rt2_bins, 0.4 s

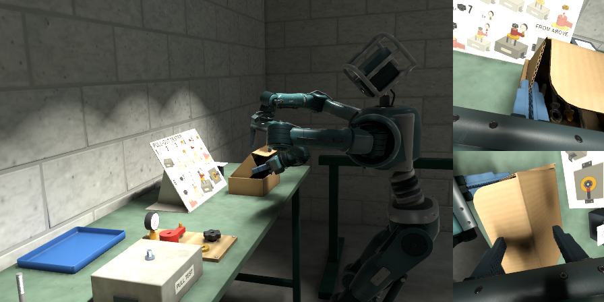R 526 1 193, 21 0 -98, 98 -1 21, 75. L 518 91 111, 92 1 -38, 2 -100 3, 3. Base. Camera -92 1714 509, 41 -90 -18, -91 -41 -4

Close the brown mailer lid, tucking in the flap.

0 136 128 114 128 128 128 83 128 128 128 128 128 128 245 128 128 128
